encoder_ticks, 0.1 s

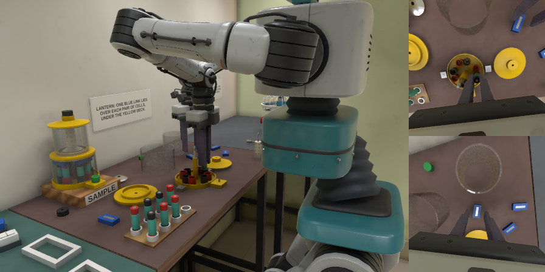R joints 104 31 -124 90 -77 64 -103, 502 -183 44, 0 0 -100, -42 -91 0, 42. L joints 100 4 -110 101 -83 69 -87, 361 -36 57, 0 0 -100, 0 -100 0, 16. Torso joints 308. Base. Camera -83 740 367, 48 -84 -25, -87 -49 -2
3234,2397,637,3070,1177,2779,878,42,3189,2096,791,3194,1101,2832,1062,16,308,0,0,2048

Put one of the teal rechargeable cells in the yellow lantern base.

3234,2397,637,3070,1177,2779,878,42,3189,2096,791,3195,1101,2832,1062,29,308,0,0,2048
